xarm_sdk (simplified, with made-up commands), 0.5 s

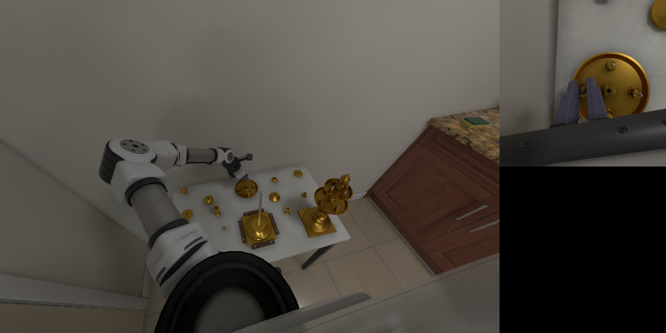R 777 -130 58, 11 -42 -90, -96 -26 1, 12. Base. Head -14 48. Camera 246 -19 741, 65 -16 -74, -25 -97 0
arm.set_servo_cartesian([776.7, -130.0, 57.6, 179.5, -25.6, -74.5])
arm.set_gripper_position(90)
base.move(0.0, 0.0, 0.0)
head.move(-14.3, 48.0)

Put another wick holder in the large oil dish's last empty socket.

arm.set_servo_cartesian([777.2, -129.3, 47.7, 179.7, -25.5, -74.6])
arm.set_gripper_position(2)
base.move(0.0, 0.1, 0.0)
